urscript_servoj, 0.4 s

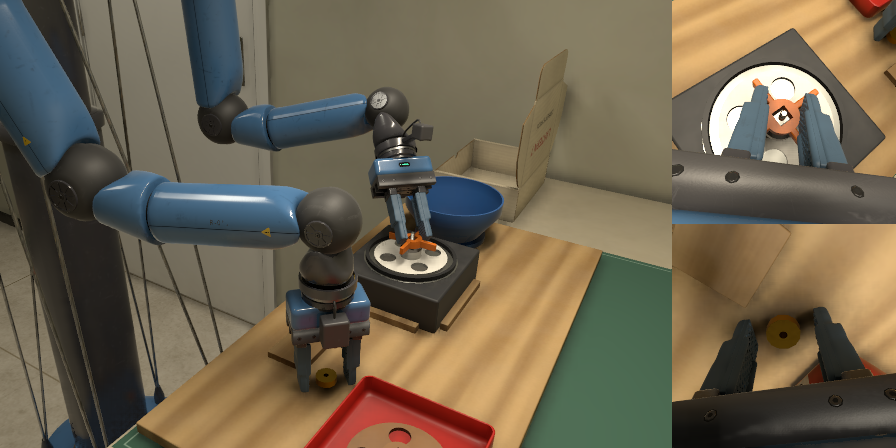R joints -17 21 77 0 -97 59, 541 -73 33, 0 0 -100, 66 75 0, 50. L joints 14 -4 110 39 -78 126, 521 185 122, 55 -50 -67, -67 -74 0, 29. Torso joints 767. Base. Camera 882 -565 557, -50 74 -46, 82 57 2
servoj([-0.2971, 0.3579, 1.3358, 0.0043, -1.6903, 1.0217]) # right
rq_move(119) # right
servoj([0.2488, -0.0676, 1.9285, 0.6833, -1.3643, 2.1933]) # left
rq_move(178) # left
set_torso([0.767])
set_base([0.000, 0.000, 0.0000])

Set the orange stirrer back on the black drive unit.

servoj([-0.2969, 0.3598, 1.3312, 0.0044, -1.6860, 1.0214]) # right
servoj([0.2473, -0.0693, 1.9058, 0.6854, -1.3445, 2.1795]) # left
rq_move(254) # left
